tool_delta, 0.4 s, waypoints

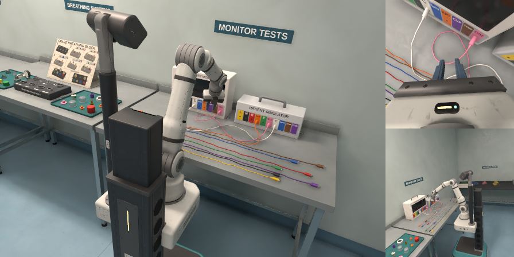R 144 628 1426, -7 91 41, 99 0 16, 25. Base. Camera 1557, 3 47 88, 100 -7 0

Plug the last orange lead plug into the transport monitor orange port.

R546365529517500465500 B500500500
